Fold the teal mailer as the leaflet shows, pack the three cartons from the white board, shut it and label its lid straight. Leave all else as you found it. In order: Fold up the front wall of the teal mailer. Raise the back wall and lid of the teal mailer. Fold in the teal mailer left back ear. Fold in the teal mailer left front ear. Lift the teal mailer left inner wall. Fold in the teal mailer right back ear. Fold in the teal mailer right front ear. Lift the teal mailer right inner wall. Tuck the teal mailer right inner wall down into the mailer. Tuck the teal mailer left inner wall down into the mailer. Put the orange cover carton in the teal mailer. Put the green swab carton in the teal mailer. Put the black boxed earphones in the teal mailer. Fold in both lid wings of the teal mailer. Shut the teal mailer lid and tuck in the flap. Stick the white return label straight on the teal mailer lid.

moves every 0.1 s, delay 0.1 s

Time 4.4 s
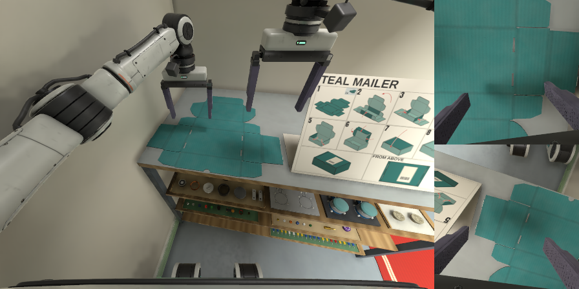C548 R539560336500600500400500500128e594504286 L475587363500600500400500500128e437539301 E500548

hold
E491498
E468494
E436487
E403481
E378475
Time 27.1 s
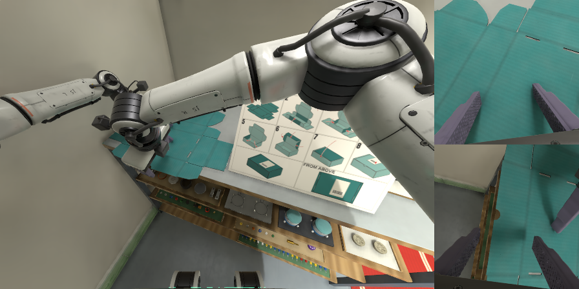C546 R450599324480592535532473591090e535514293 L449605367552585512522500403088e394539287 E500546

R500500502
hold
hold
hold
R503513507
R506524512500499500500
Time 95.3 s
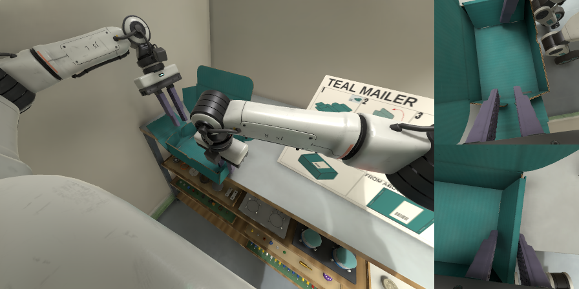C546 R508602320516596524581501441032e565534272 L467581353531593481441503419025e395531312 E528546

R500506500
R500505500
hold
R500502500500500499497
R500501500500500499496
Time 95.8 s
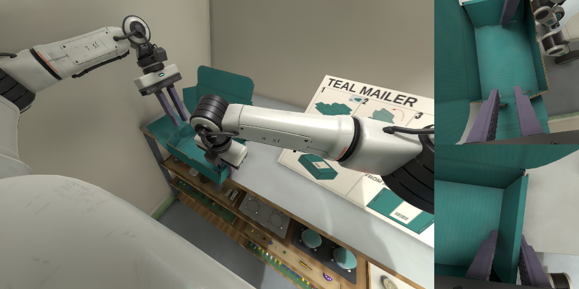C546 R508604320517596524581500441032e564535272 L467581353531593481441503419025e395531312 E528546

hold
R500501500500500500509
hold
hold
R500501500499500500490
R501501499499500500490
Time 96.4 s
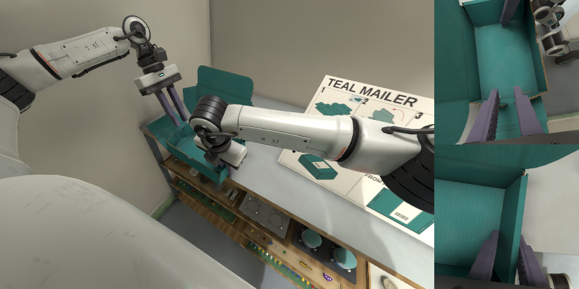C546 R508604320517596524581500441028e564535272 L467581353531593481441503419025e395531312 E528546

R501500499500500500490
R501500500500500500469
hold
hold
hold
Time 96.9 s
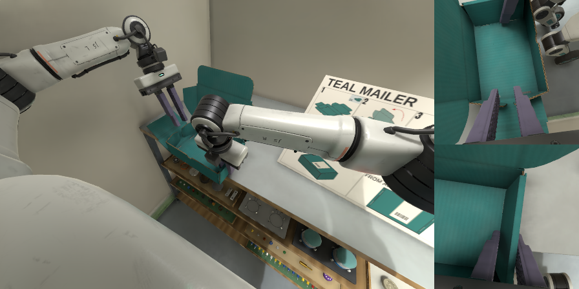C546 R508604320517596524581500441024e565535272 L467581353531593481441503419025e395531312 E528546

hold
hold
hold
hold
hold
R501501499
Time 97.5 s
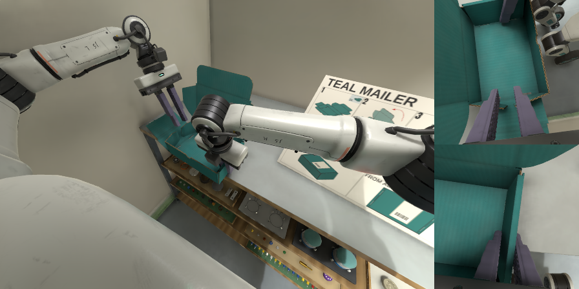C546 R508604320516596524581501441014e565535272 L467581353531593481441503419025e395531312 E528546

R501501498
R503500497
R504500498
R503500499
R502500499
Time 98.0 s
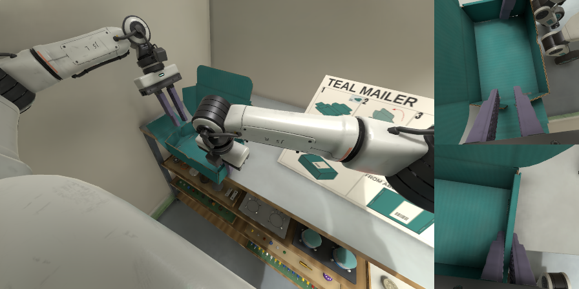C546 R509604319517596523581500441009e566535272 L467581353531593481441503419025e395531312 E528546

hold
hold
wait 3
R500499498
hold
hold
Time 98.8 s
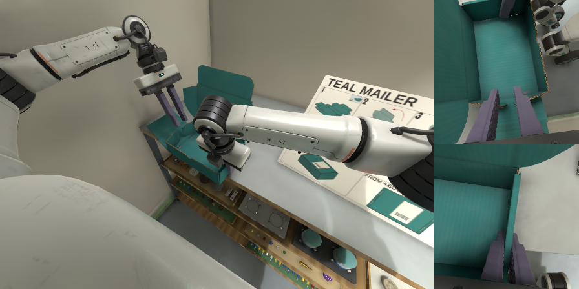C546 R510604318517596523581500441009e566535271 L467581353531593481441503419025e395531312 E528546

hold
R499500500500500500506 L523499484494491488496
L546499468487481476500
L553498462484479472500
L554497462485480471500
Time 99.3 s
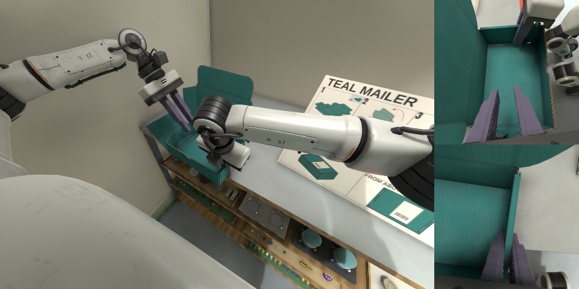C546 R509604318517596523581500441009e566534271 L477581346549584478454504412025e391534309 E528546

L555497464486487471496
L555499466488495472500
L552507470491501475496e508509510
L545514475493503479500e516511517
L527514486496502487496
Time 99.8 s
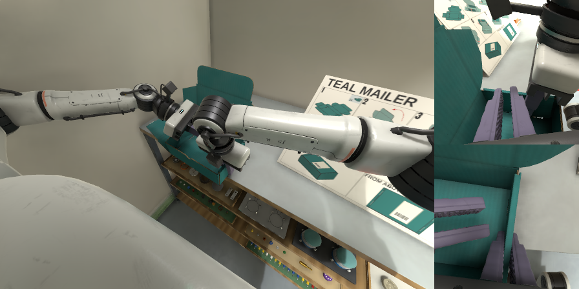C546 R509604318517596523581500441009e566535271 L509582326587540473470500405013e387540304 E528546

R500501500 L509512495
R500502500 L501510499500500499497
R500503500 L500511500
R500505500 L499514500500500501497
R500506500 L499516500
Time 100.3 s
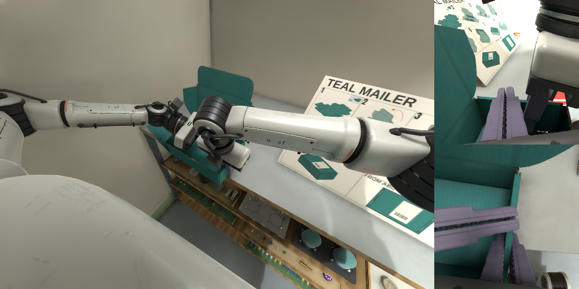C546 R509604319517596523581500441009e566535272 L514586324591531471469500405000e390543309 E528546

L499517499
R501506500 L499516499
R500505500 L499511499
R500503500 L499505499
R500502500 L499496499500500503500
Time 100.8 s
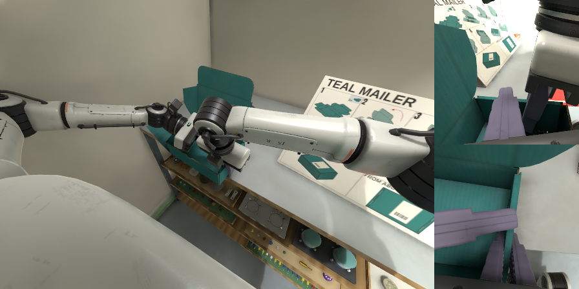C546 R509604319517596523581500441009e566535272 L514586324591530471469501405000e390544308 E528546

R501501500 L497486501500500503500
L483474511501499506500
L465472520503498511500
L454480522505497520500
R500501500 L449490521507495529500
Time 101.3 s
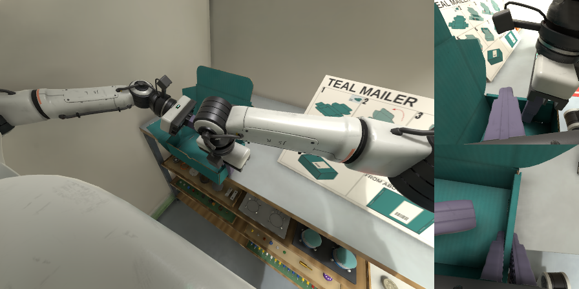C546 R510604318517596523581500441009e566535272 L503576329586543474472499404000e386539303 E528546

L447495521509494533500
L449496520508494532500
L468497513505496520500
L489500505
L499502501500500502500
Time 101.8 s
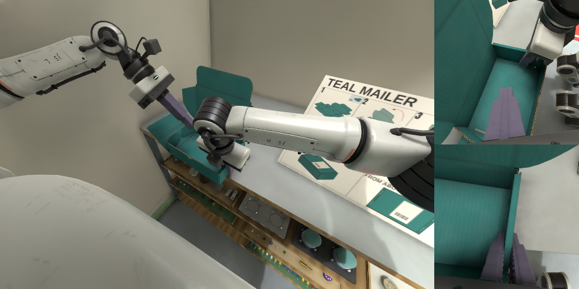C546 R509604318517596523581500441009e566535272 L480573338559580489482500402000e383535300 E528546

L500501500
hold
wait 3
L501500499
hold
L500500500
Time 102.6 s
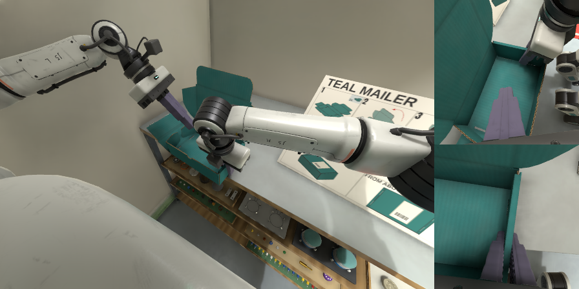C546 R509604318517596523581500441009e566535271 L480573338558581489482500402000e383535301 E528546

hold
hold
R509500494500500500490 L493501501492489502524
R519499488500499500500 L486503501484478505500
R527499484 L485503500481475506500
R530499482500499500500e531493489 L485504501480475506500
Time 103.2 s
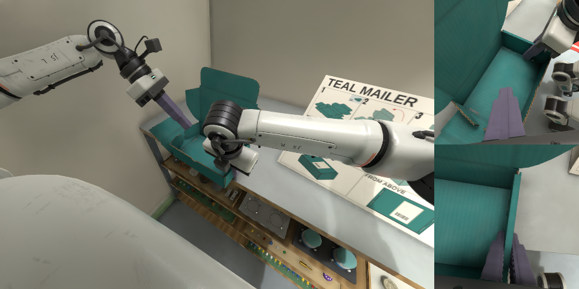C546 R514604316517596524581500442009e571534270 L477574338557581489498487401000e382535299 E528546

R533499480500499500500e534494486 L484504502480475506500
R534499479499498500500 L484504501481475506500
R533500479 L484503500481475506500
R532500481500499499500 L484503501481475506500
R527500484500499499500 L484504501481475506500
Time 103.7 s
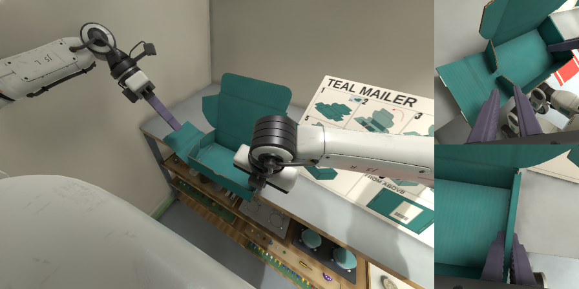C546 R533604304516596524583500445009e591533262 L467576339554582484550453427024e380536297 E528546

R521500487 L486504501482477505500
R512500492 L491502500489486503500
hold
L500500500
L500500501500500500500
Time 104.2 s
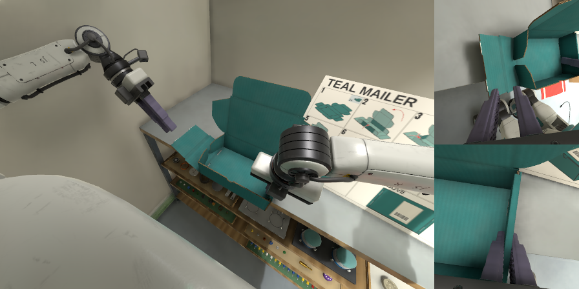C546 R541604299516596524584500445009e600533255 L463577339554582481569444454024e379536295 E528546

hold
L498503501
R500502500 L489517505498501501500
R500504500 L479532510497502501500
R501504500 L475539512496502500500
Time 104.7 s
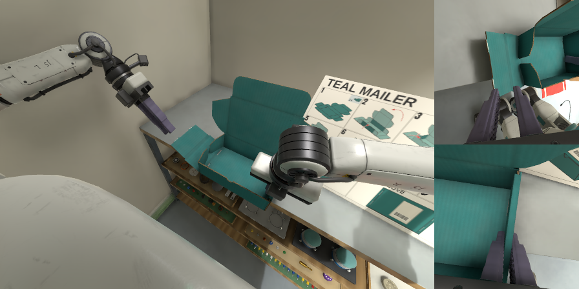C546 R541604299516596524584500445009e599533256 L460580340554582480569444455024e379536295 E528546

L478540510496501500500
L493542503
L510536494
L525498485501500500500
L534460480503498499500
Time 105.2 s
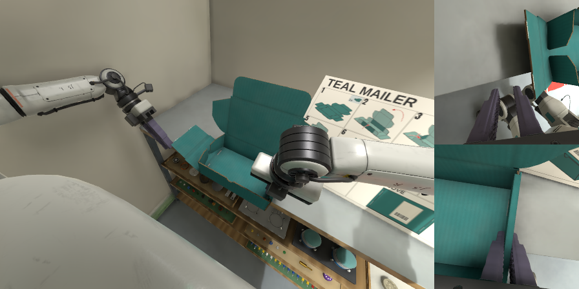C546 R541604299516596524584500445009e600533255 L455602343553581474568441456024e380538296 E528546

L537456482506496499500
L538471486507495499500
L538486492507495498500
L538495496507495496500
L535500496505496496500
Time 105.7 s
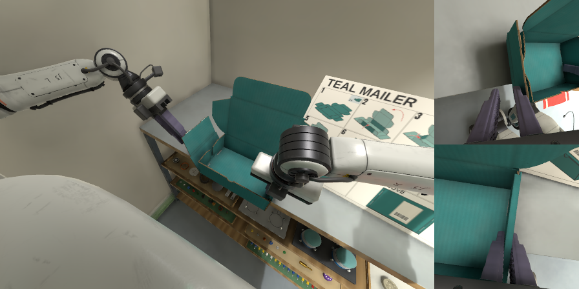C546 R541604299516596524584500445009e600533256 L476585334557582489570445455024e379537295 E528546

L530503495504497496500
Re500501499 L525504496503498497500e505497508
Re500501499 L520505496501499499500e507496510
L515505497
L511506497
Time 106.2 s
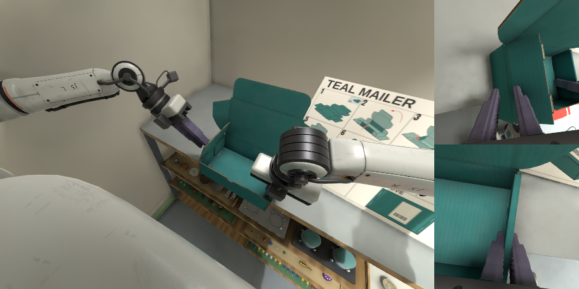C546 R541605299516596524583500445009e600534256 L490587332560580495570444455024e383537300 E528546

L511507495502500503500
L512507494504500507500
L509508495506500509500
L505511496507500511500e516493515
L503513498507500513500
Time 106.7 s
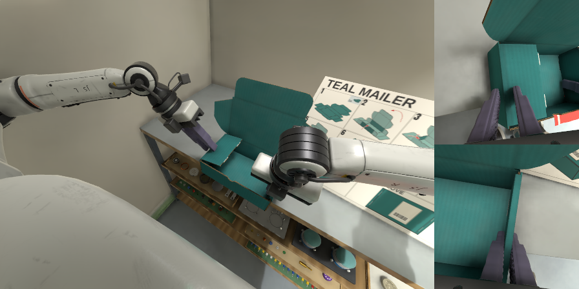C546 R541605299517596524583499444009e600533256 L495590330552585502575455451024e387536306 E528546

L501515499508500514500
L500516500508500514500
L498519500508500514500
L498521500508500514500
L498520500507500513500
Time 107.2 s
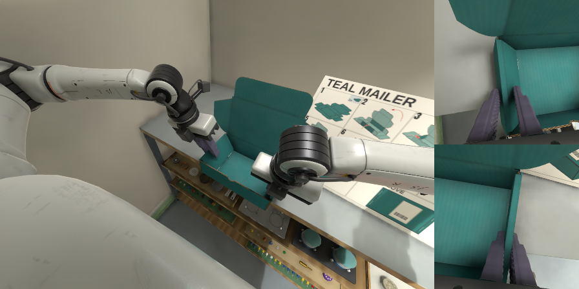C546 R541605299517596524583499444009e600533256 L496596329530594516583482447025e399531315 E528546

L498515501506500511500
L498510501505500509500
L498506501503500506500
hold
hold
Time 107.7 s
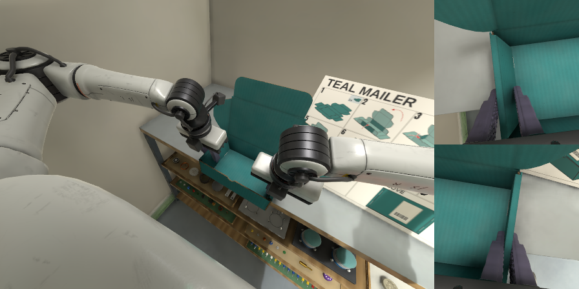C546 R541605299517596524583500444009e600533256 L496600329517595525584500445025e410530322 E528546

L500503501500500501510
L501503501500501501500
L502504500
L502505500
L501507500
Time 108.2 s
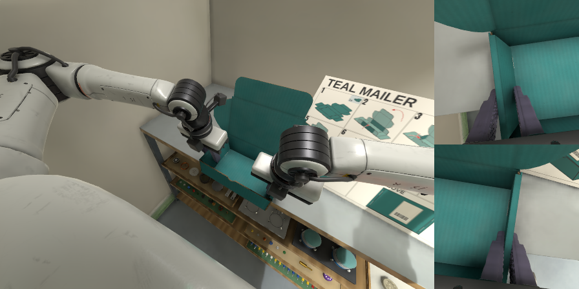C546 R541605299517596524583499444009e600533256 L497601329516596525583500444033e411530323 E528546

L499508501
L499508501
L499506501
hold
hold
